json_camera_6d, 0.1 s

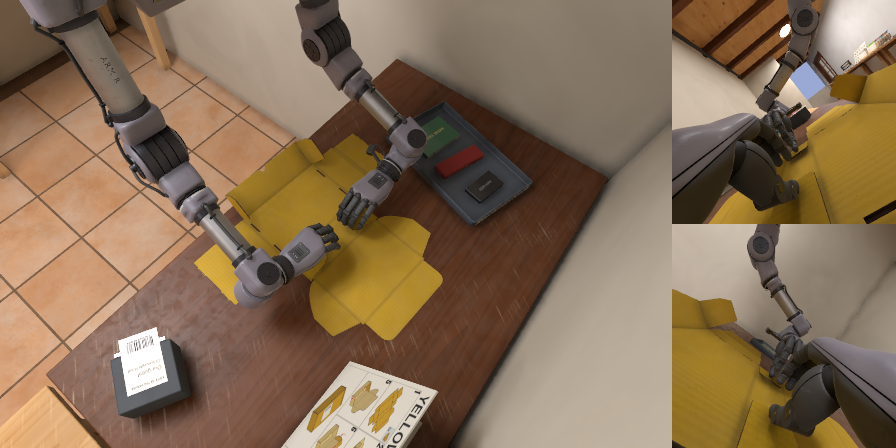R -39 43 1039, 40 1 92, 58 -78 -24, 28, tips 15 26 124, 22 69 126, 5 69 125, -13 70 121, -33 70 109. L 29 -19 1079, -43 78 45, 50 -22 84, 27, tips 15 -27 124, 22 -69 125, 5 -69 125, -13 -70 121, -33 -71 110. Base. Camera 1769, 5 -48 -87
{"right": {"position": [-0.039, 0.043, 1.039], "rotation": [-0.709, -0.630, 0.315, 0.582, -0.776, -0.243], "gripper": 0.028, "thumb": [0.015, 0.026, 0.124], "index": [0.022, 0.069, 0.126], "middle": [0.005, 0.069, 0.125], "ring": [-0.013, 0.070, 0.121], "little": [-0.033, 0.070, 0.109]}, "left": {"position": [0.029, -0.019, 1.079], "rotation": [-0.753, -0.589, 0.292, 0.496, -0.216, 0.841], "gripper": 0.027, "thumb": [0.015, -0.027, 0.124], "index": [0.022, -0.069, 0.125], "middle": [0.005, -0.069, 0.125], "ring": [-0.013, -0.070, 0.121], "little": [-0.033, -0.071, 0.110]}, "base": [0.000, 0.000, 0.000]}

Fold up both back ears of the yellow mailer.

{"right": {"position": [-0.043, 0.041, 1.030], "rotation": [-0.709, -0.635, 0.307, 0.605, -0.771, -0.198], "gripper": 0.028, "thumb": [0.015, 0.026, 0.124], "index": [0.023, 0.069, 0.126], "middle": [0.005, 0.070, 0.125], "ring": [-0.013, 0.070, 0.121], "little": [-0.033, 0.070, 0.109]}, "left": {"position": [0.032, -0.028, 1.073], "rotation": [-0.753, -0.595, 0.282, 0.511, -0.258, 0.820], "gripper": 0.029, "thumb": [0.015, -0.026, 0.124], "index": [0.022, -0.070, 0.125], "middle": [0.005, -0.069, 0.125], "ring": [-0.013, -0.069, 0.121], "little": [-0.033, -0.071, 0.110]}, "base": [0.000, 0.000, 0.000]}
